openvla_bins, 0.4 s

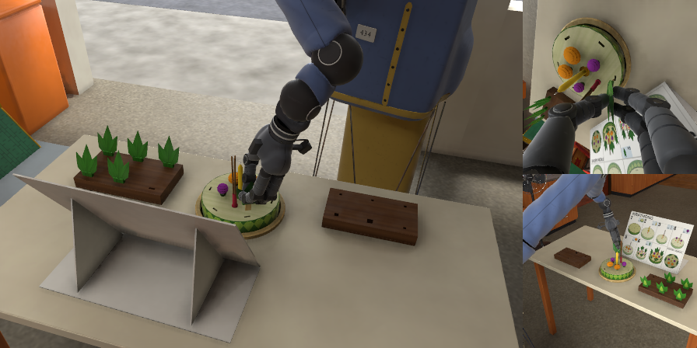R -26 36 967, -37 64 67, 27 76 -58, 0, tips 0 -11 176, 15 11 178, -15 9 177. Base. Camera 1542, 2 -80 -60

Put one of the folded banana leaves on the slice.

127 132 131 127 129 129 0 128 122 132 128 132 131 128 133 130 128 128 128
